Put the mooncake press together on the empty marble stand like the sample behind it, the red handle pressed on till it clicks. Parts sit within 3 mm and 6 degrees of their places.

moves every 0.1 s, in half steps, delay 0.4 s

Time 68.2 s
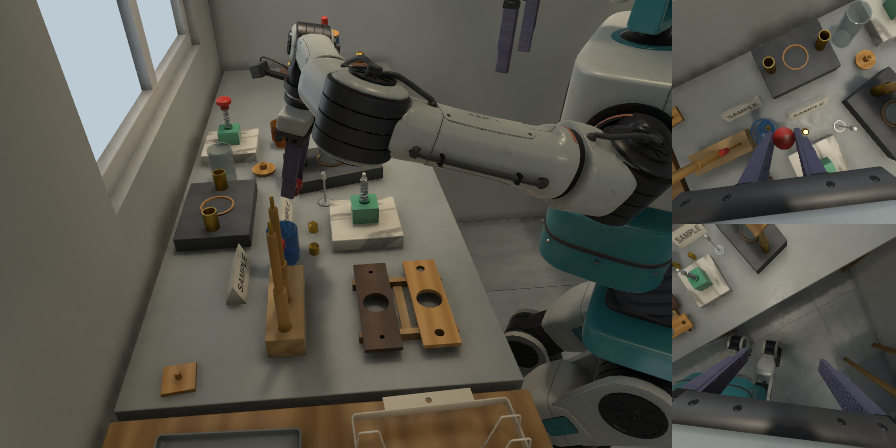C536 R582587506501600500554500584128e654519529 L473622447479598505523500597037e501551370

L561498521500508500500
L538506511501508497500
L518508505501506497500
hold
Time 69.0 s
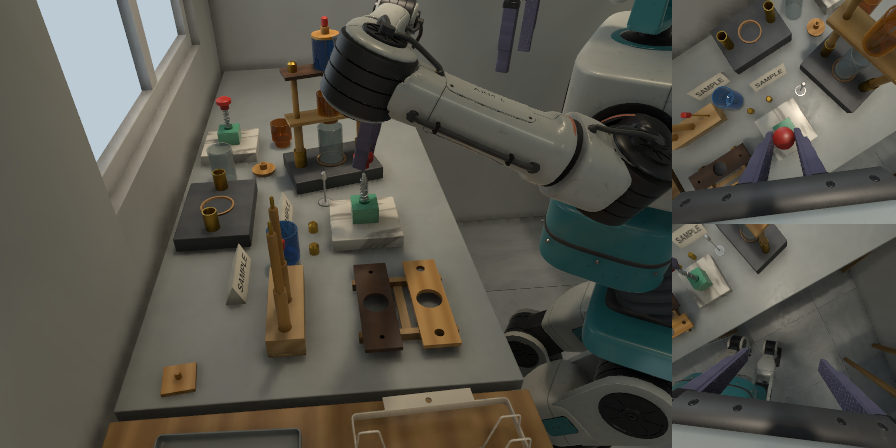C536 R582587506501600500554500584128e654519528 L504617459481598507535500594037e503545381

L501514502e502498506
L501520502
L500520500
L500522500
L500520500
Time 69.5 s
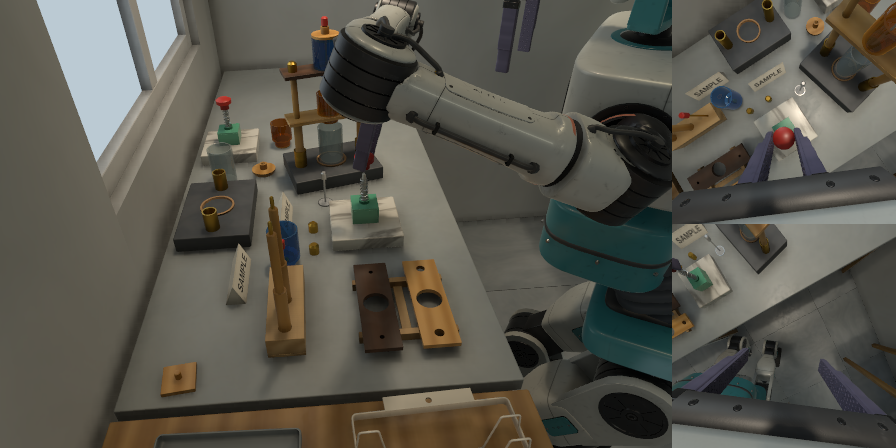C536 R582587506500600500554500584128e654519528 L504618460481598507535500594037e503545381

L500512500
L500504500
hold
hold
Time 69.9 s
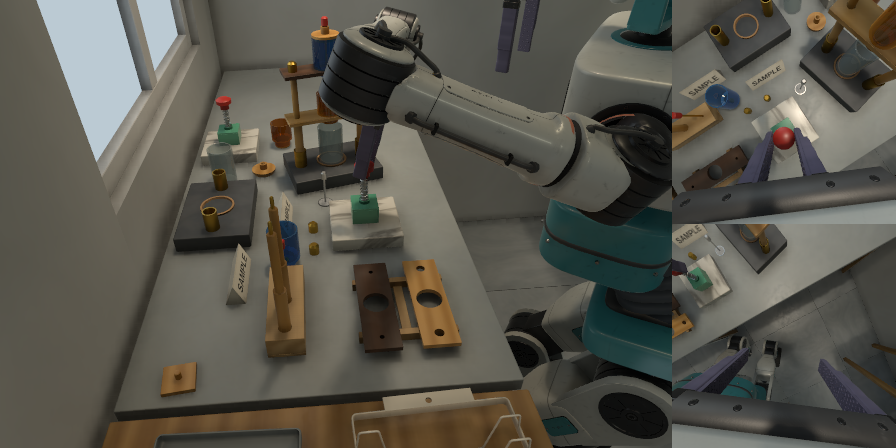C536 R582587506500600500554500584128e654519529 L504622460481598507535500594037e503546382

L500510500
L500518500
L500526500
L500534500
L500538500
L502544499
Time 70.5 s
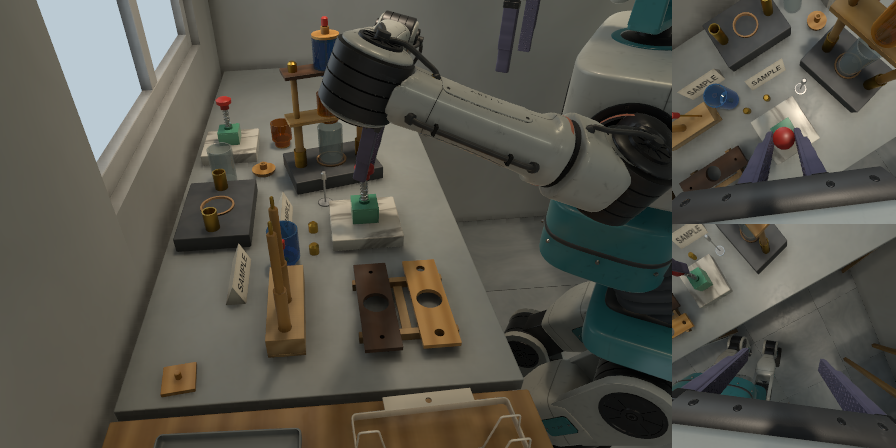C536 R582587506500600500554500584128e654519529 L504623460480598507535500594037e503547382

hold
L501540497
L501526497
L501510497
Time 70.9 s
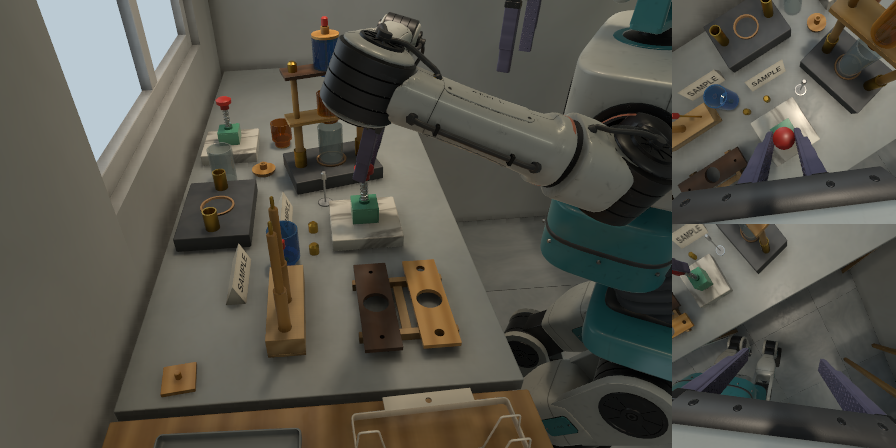C536 R583587505500600500554500584128e654519529 L504624460479597508535500594037e502547382

L502496499
L502486499
L502486499
hold
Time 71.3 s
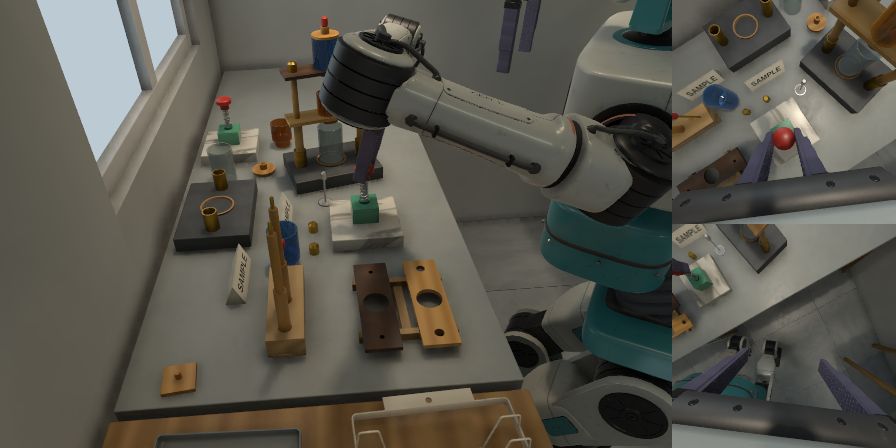C536 R582587506500600500554500584128e654519529 L504624460479597508535500594037e502548382

hold
hold
hold
hold
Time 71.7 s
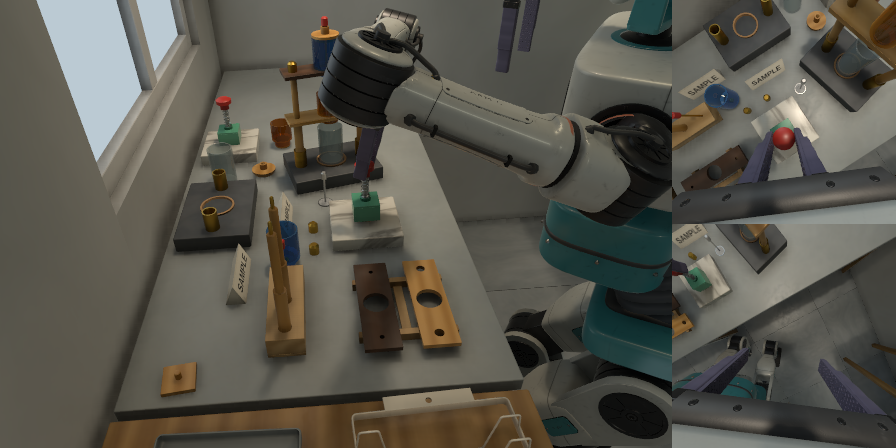C536 R582587506500600500554500584128e654519528 L504622460481598507535500594037e503547382

hold
L498500501
L496500500
L496504500
L498508501
L500510500
L500508500500500500535
L500504500
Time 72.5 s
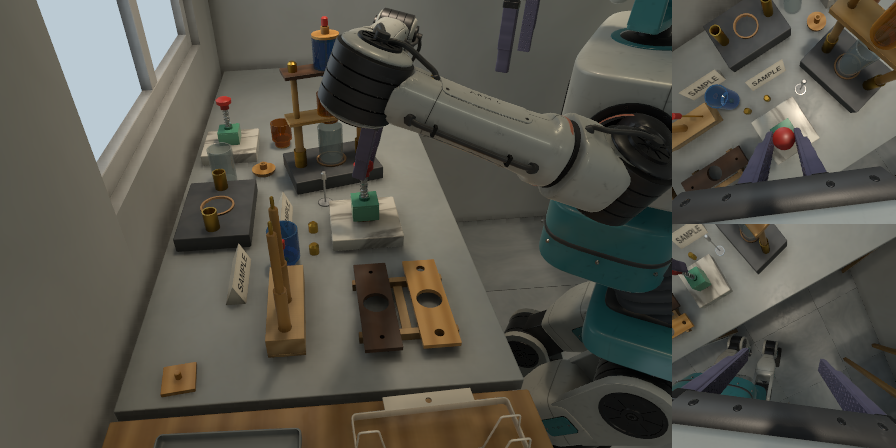C536 R582587506501600500554500584128e654519528 L504622460481598507535500594037e503547382

hold
hold
L500502500
hold
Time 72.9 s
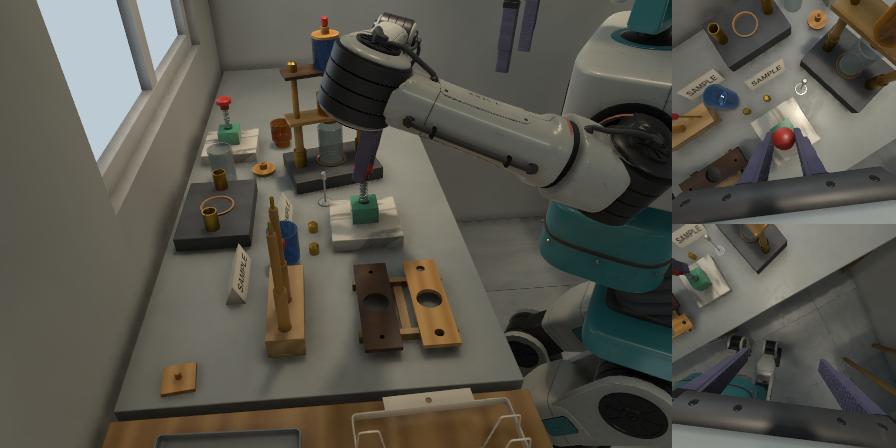C536 R582587506500600500554500584128e654519528 L504624460481598507535500594037e502548382

L502498499
L504486500
L506468498
L510444496e513468494
L515426493
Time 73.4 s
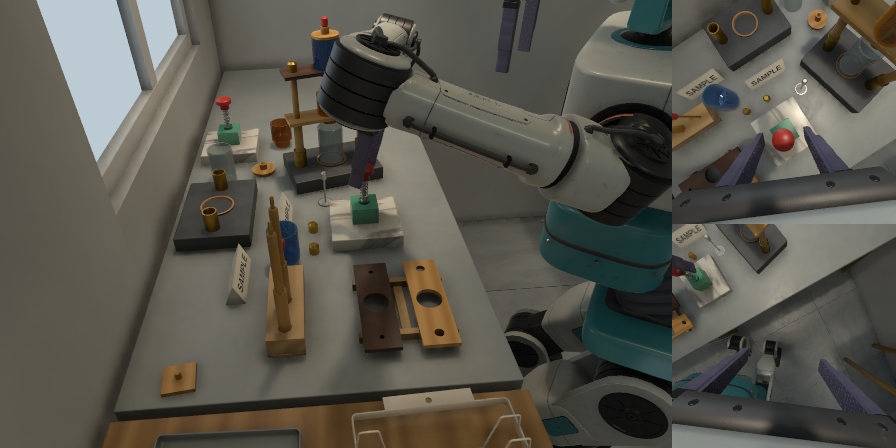C536 R582587506501600500554500584128e654519529 L504624460481598507535500594072e502548382

L516424495
L514434496
L510452496
L506470498
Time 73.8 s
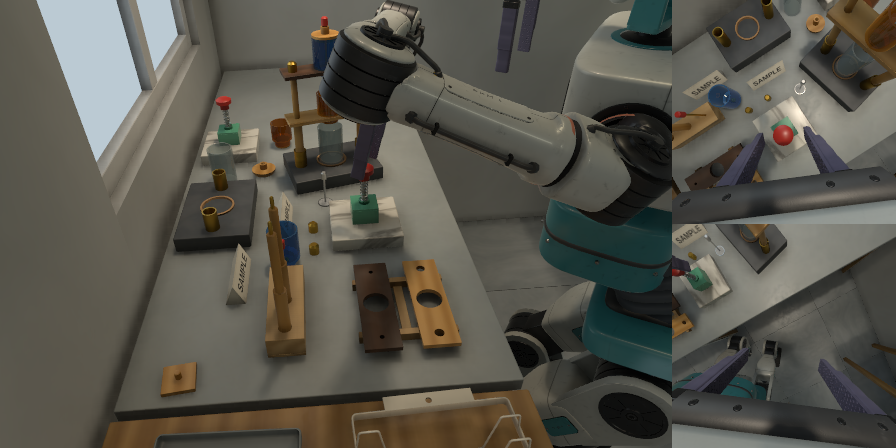C536 R582587506501600500554500584128e654519529 L505617459481598507535500594072e504544381

L503486498
hold
hold
hold
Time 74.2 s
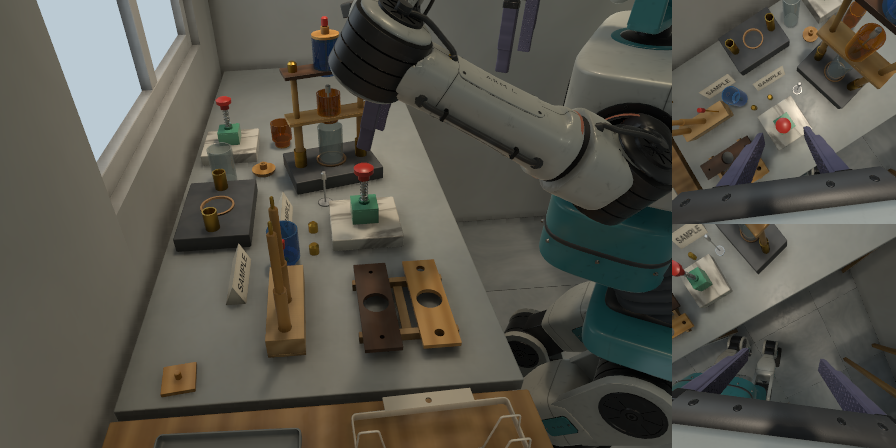C536 R582587506501600500554500584128e654519529 L508604458481598507535500594072e506538380

hold
hold
hold
hold
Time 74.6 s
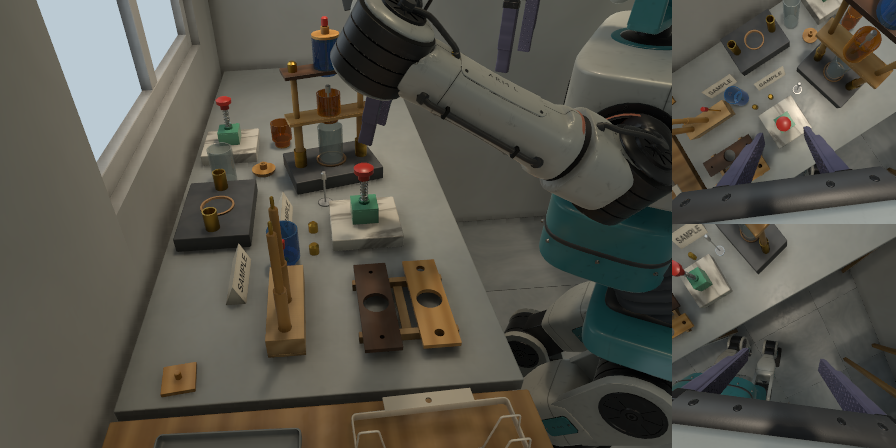C536 R582587506501600500554500584128e654519529 L508601458481598507535500594072e507538380

hold
hold
hold
hold
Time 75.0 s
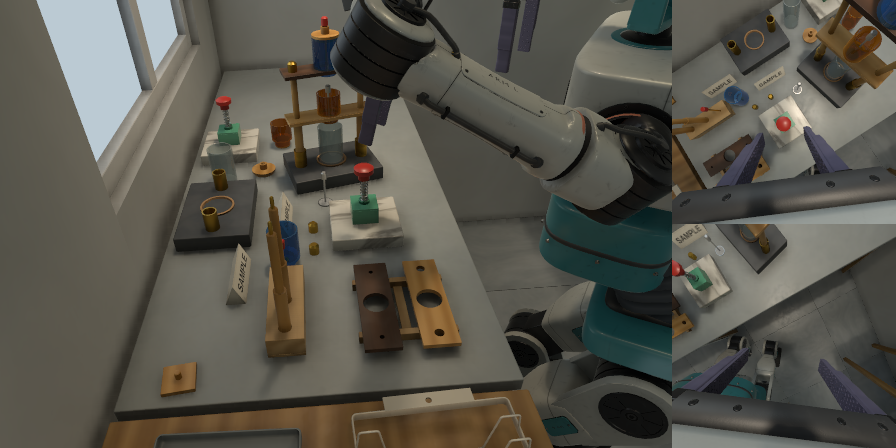C536 R582587506500600500554500584128e654519529 L508601458481598507535500594072e507538380

hold
hold
hold
hold
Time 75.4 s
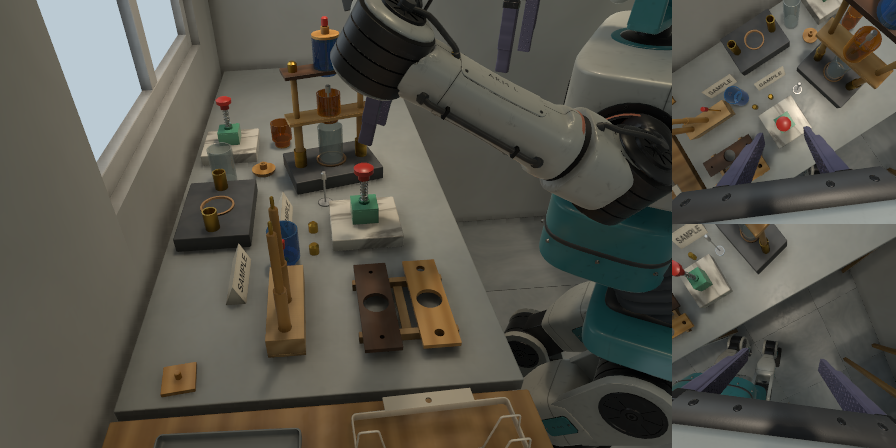C536 R582587506500600500554500584128e654519529 L508601458481598507535500594072e507538380

done
